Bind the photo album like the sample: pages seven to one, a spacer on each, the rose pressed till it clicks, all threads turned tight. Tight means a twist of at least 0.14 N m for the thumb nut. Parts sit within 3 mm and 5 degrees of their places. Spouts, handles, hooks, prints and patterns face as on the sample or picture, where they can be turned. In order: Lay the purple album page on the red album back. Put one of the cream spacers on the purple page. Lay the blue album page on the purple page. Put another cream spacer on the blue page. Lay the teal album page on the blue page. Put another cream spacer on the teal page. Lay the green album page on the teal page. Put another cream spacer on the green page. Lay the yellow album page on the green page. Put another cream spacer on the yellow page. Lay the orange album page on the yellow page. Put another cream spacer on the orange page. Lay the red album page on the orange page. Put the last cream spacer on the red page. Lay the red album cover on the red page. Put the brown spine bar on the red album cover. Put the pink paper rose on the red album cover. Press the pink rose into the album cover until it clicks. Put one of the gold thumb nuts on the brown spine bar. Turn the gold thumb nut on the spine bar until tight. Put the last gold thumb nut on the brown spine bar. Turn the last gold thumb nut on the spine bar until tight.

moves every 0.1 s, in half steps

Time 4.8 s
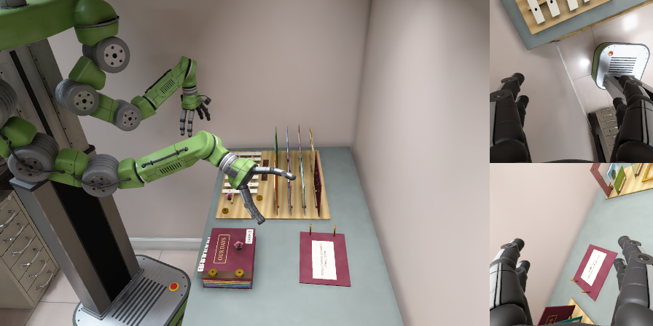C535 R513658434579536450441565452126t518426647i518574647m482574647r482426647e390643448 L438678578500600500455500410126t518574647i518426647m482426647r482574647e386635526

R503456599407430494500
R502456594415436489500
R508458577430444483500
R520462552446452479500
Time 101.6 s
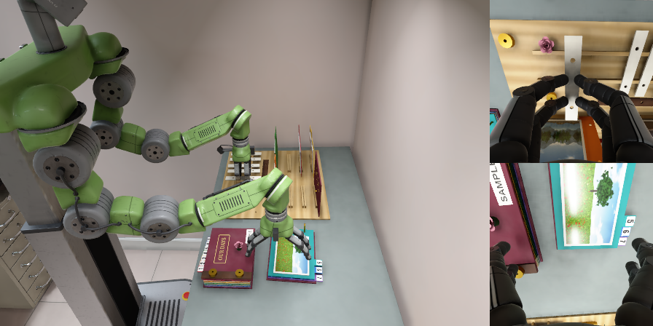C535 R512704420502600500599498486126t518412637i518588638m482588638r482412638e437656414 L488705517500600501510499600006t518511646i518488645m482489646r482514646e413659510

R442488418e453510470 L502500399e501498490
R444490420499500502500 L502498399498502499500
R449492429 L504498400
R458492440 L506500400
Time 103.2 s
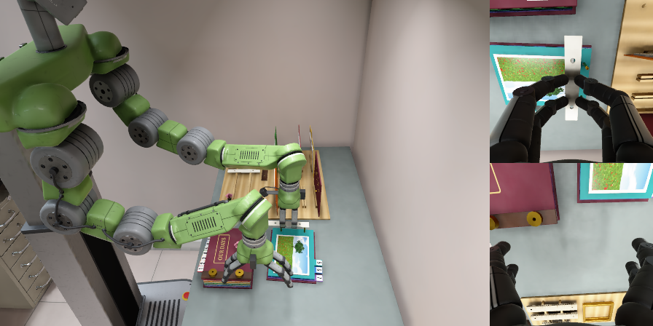C535 R498701399500600500599500486126t518412637i518588638m482588638r482412638e423658407 L526705454499600501514499599006t518511646i518488645m482489646r482514646e454644483

L514498497
hold
hold
hold
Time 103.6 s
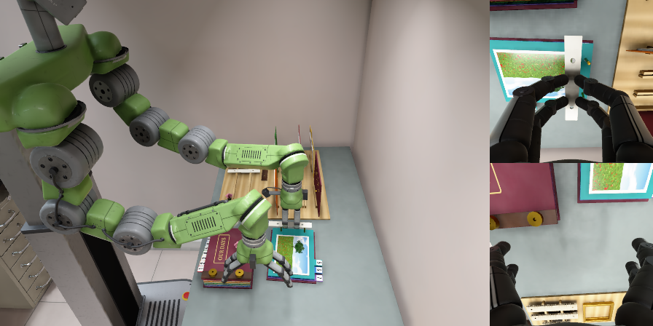C535 R498701399500600500599500486126t518412637i518588638m482588638r482412638e423658406 L527705454500600500514500599006t518511646i518488645m482489646r482514646e455643483

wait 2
R497498503
L497498503
hold
L499498504
hold
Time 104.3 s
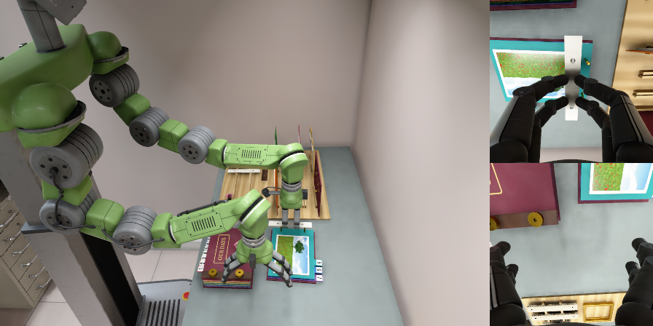C535 R498701399500600500599500486126t518412637i518588638m482588638r482412638e423658407 L527705454500600500514500599006t518511646i518488645m482489646r482514646e455643483

hold
L499500508
L503502514501502498500
L506504519503502499500
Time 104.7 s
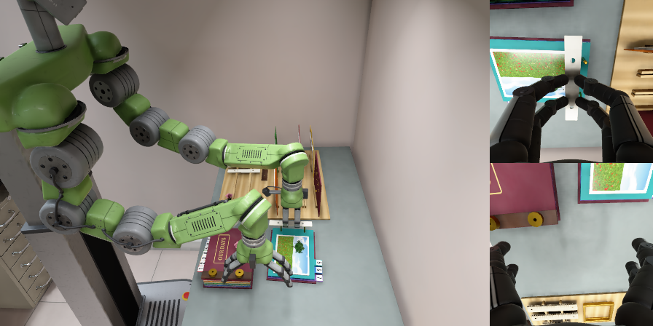C535 R498701399500600500599500486126t518412637i518588638m482588638r482412638e423658407 L528706455500600501514499599006t518511646i518488645m482489646r482514646e455644483

L507506522503500499500
L507508522
L506508519503500499500
L502506511
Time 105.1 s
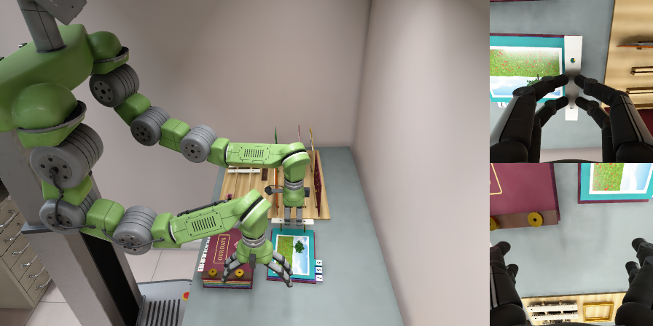C535 R498701399500600500599500486126t518412637i518588638m482588638r482412638e423658407 L530708460501600502514498599006t518511646i518488645m482489646r482514646e456644485

L499504504
L497506501
L497506501
L497508501
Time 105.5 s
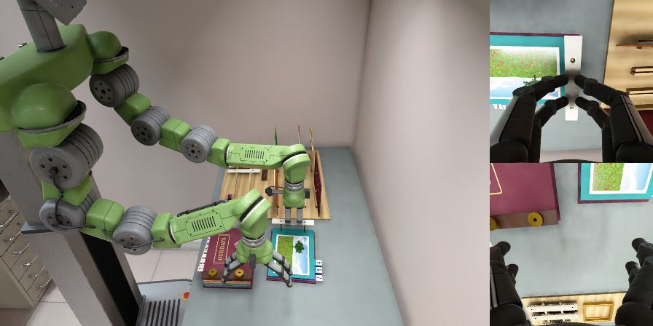C535 R498701399500600500599500486126t518412637i518588638m482588638r482412638e423658407 L530709460501600503515497599006t518511646i518488645m482489646r482514646e457644485

L497508501
L497516501
L499520502
L497514501
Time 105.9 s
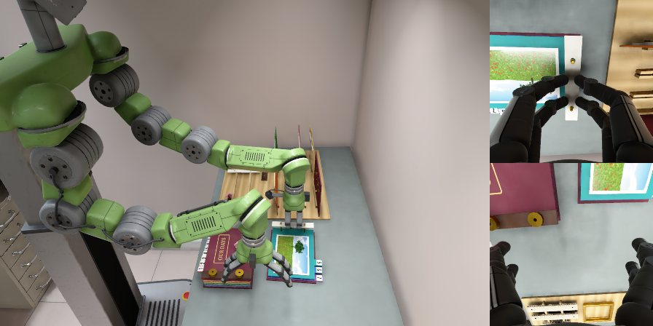C535 R498701399500600500599500486126t518412637i518588638m482588638r482412638e423658407 L530713460501600503515497599006t518511646i518488645m482489646r482514646e457645485

hold
hold
hold
L497508503
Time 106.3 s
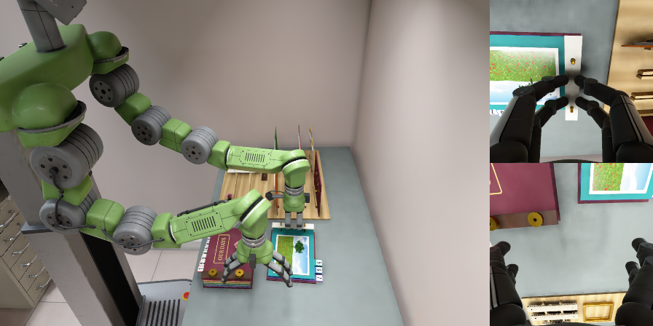C535 R498701399500600500599500486126t518412637i518588638m482588638r482412638e423658407 L530714460501600503515497599006t518511646i518488645m482489646r482514646e457645485

L497520501
L497524501
L497522501
L499512502
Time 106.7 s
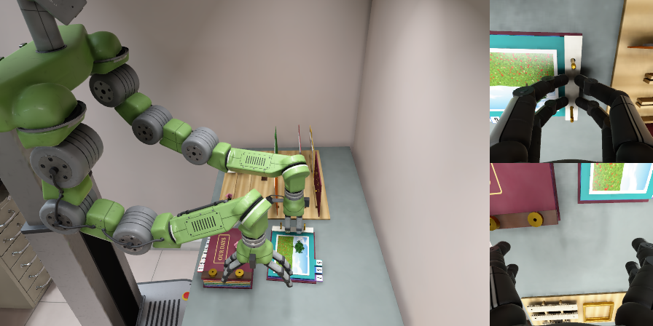C535 R498701399500600500599500486126t518412637i518588638m482588638r482412638e423658407 L530719460501600503515497599006t518511646i518488645m482489646r482514646e457646484

hold
hold
hold
Lt500497499i500505498m500507498r500494498
Lt500503499i500499499m500500499r500499499
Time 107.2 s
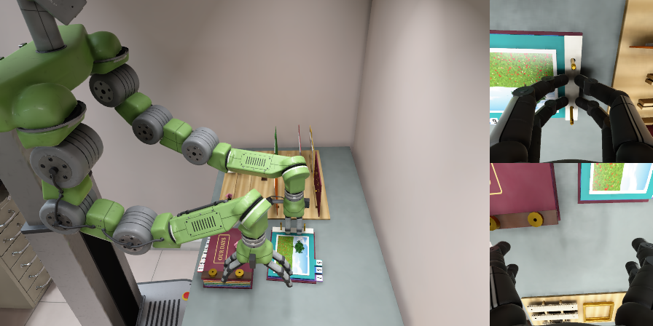C535 R498701399500600500599500486126t518412637i518588638m482588638r482412638e423658407 L530719460501600503514497599006t518511646i518488645m482489646r482514646e457646485

Lt500508501i500493501m500493501r500505501
Lt500510501i500490501m500490501r500507501
Lm500490501r500508501
Lr500505501
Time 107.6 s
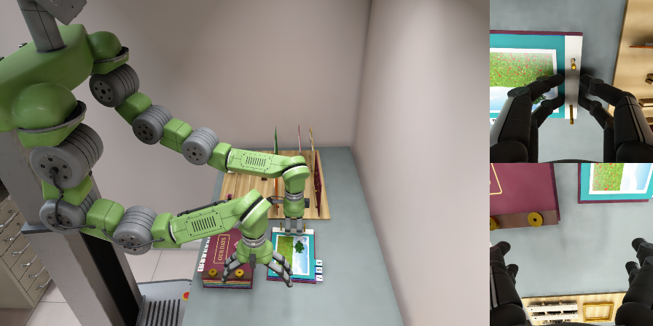C535 R498701399500600500599500486126t518412637i518588638m482588638r482412638e423658407 L530719460501600503515497599023t518520647i518480646m482481647r482519646e457646485

Lm500498500r500502500
hold
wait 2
L497494501
L497486501
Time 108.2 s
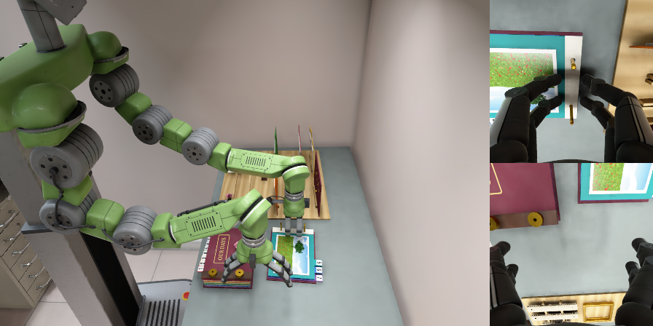C535 R498701399500600500599500486126t518412637i518588638m482588638r482412638e423658407 L530719460501600503515497599026t518521647i518478646m482479646r482521646e457646485

R502498507 L497476503498502499500
R507498517 L496462505
R514500533 L495450513500506500500
R522500550 L495438526500512500500
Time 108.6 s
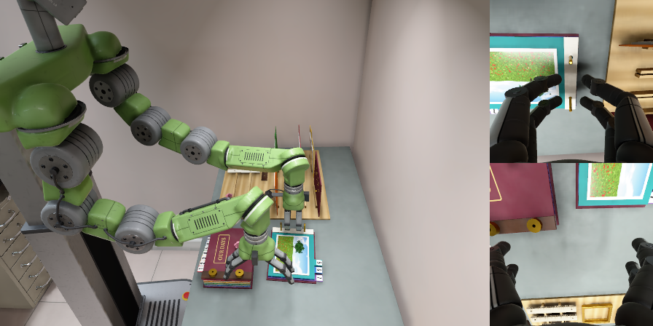C535 R500701403500600500599500486126t518412637i518588638m482588638r482412638e424657407 L530711461502600502517498599026t518521647i518478646m482479646r482521646e456646486

R531498567 L491432542500518500500
R541496581 L490428556500524500500
R545496588 L489428566501530503500
R544498590 L490426571501532503500
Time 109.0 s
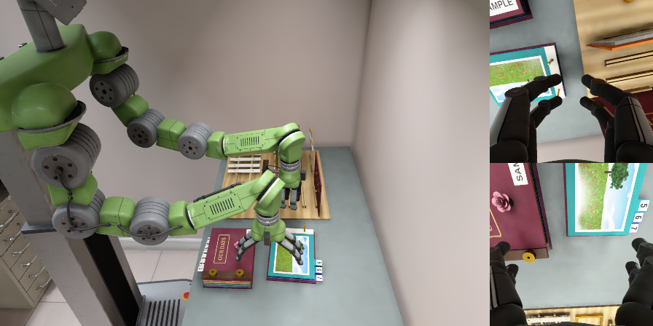C535 R508701419500600499599500486126t518412637i518588638m482588638r482412638e433654412 L528696472502600502534498594026t518521647i518478646m482479646r482521646e453644491

R544498590e554490534 L489428572499532502500
R547498589 L486432574499534502500
R547498589503500499500 L487440578501534503500
R545498588 L485454584501534503500
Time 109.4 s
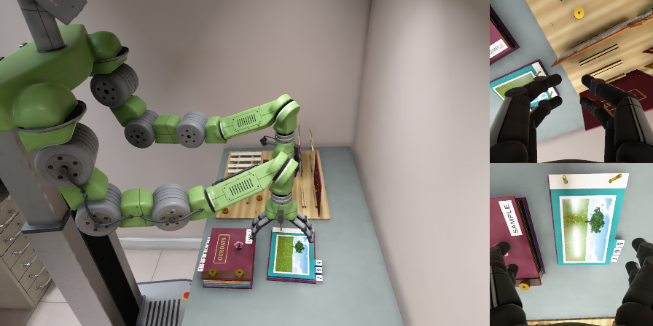C535 R519702439499600499599501486126t518412637i518588638m482588638r482412638e445650420 L526681488502600500556498583026t518521647i518478646m482479646r482521646e450637499

R540498583 L485470590501534503500
R536498572 L484484596502534501500
R527496554 L483492600502532501500
R517496536 L483496600501532503500
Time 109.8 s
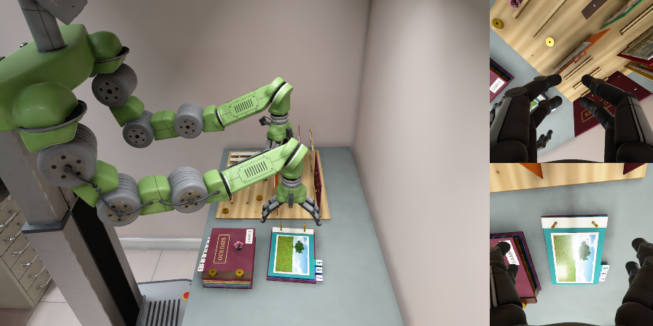C535 R527701454499600499599501486126t518412637i518588638m482588638r482412638e455644429 L523677509502600500575498566026t518521647i518478646m482479646r482521646e447634508

R508498518 L484496598501532503500
R502498505 L484496598500534500500
L482498598500534500500
L482496598502532501500
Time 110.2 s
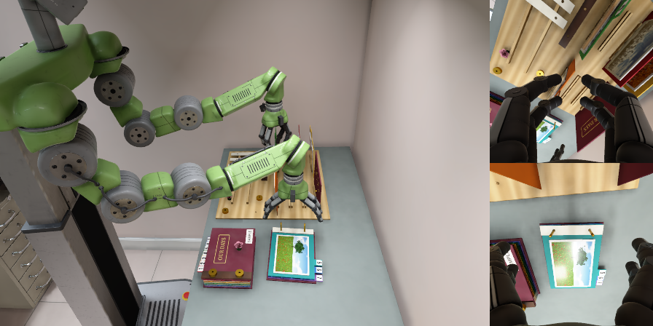C535 R529701457500600500599500486126t518412637i518588638m482588638r482412638e456643430 L520677531501600499589499545026t518521647i518478646m482479646r482521646e445631517

L484496598502532501500
L486496599502532501500
L483498600502534501500
L484498598500534500500e507496545
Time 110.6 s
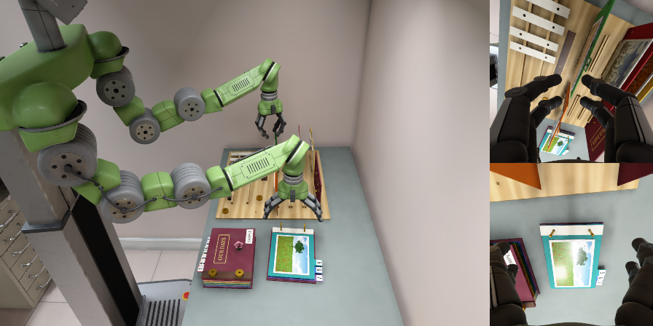C535 R529701457500600500599500486126t518412637i518588638m482588638r482412638e456643430 L517677553500600499598500521026t518521647i518478646m482479646r482521646e445628527

L487496595501532498500e511500546
L489498590503530499500e515494546
L496500577502526501500
L504502559502520501500
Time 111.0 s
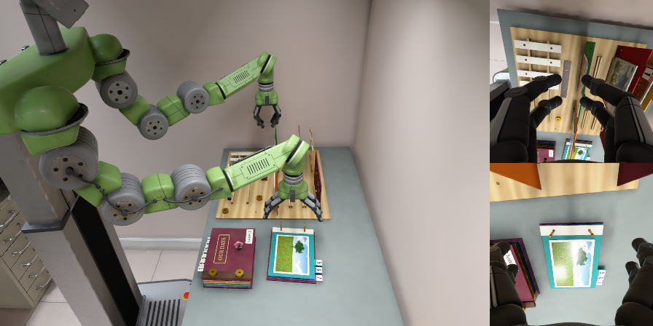C535 R529701457500600500599500486126t518412637i518588638m482588638r482412638e456644430 L515677574500600499600500498026t518521647i518478646m482479646r482521646e448626537

L510502538503514499500
L513504517503508499500
L511502504
hold
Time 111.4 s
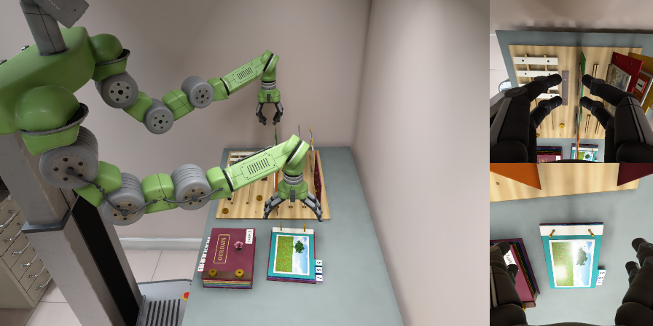C535 R529701457500600500599500486126t518412637i518588638m482588638r482412638e456644430 L518678579500600500600500491026t518521647i518478646m482479646r482521646e451624541

hold
hold
hold
hold
R499500496 L498498495
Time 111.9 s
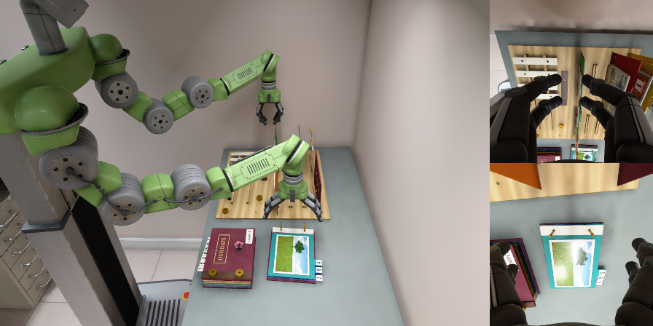C535 R529701457500600500599500486126t518412637i518588638m482588638r482412638e456644430 L518678579500600500600500491026t518521647i518478646m482479646r482521646e451624541

hold
hold
L497498497
hold
Lt500497500i500502500m500503500r500498500
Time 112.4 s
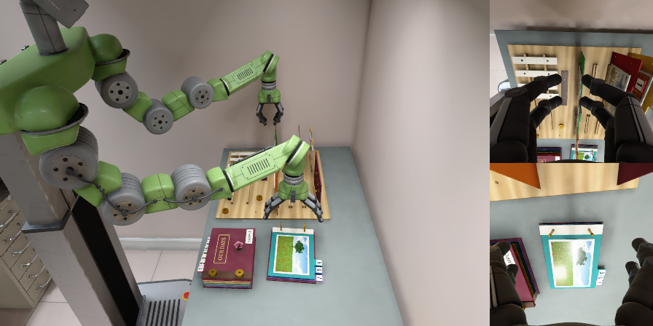C535 R529701457500600500599500486126t518412637i518588638m482588638r482412638e456644430 L518678579500600500600500491026t518521647i518478646m482479646r482521646e451624540

L503500497t500495500i500504500m500505500r500495500
L510504495t500495500
L517512495t500496500i500504500m500504500r500495500
L518520496t500499500i500501500r500498500
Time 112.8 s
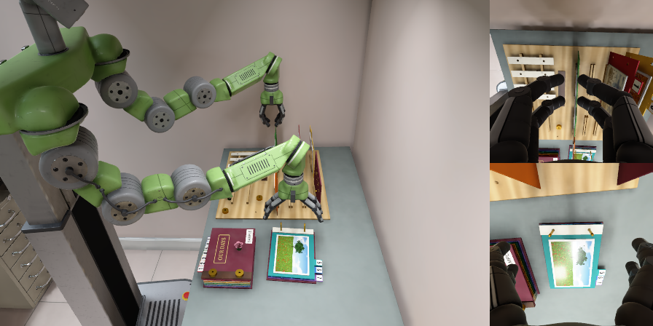C535 R529701457500600500599500486126t518412637i518588638m482588638r482412638e456644430 L521681579500600500600500491017t518515647i518483646m482484647r482516646e453624541

L515530495t500494498i500508498m500508497r500492497
L510536495t500499500i500501500m500501500r500499500
L505536498t500496498i500506498m500506498r500494498
L501530498t500503501i500499501m500497501r500503501
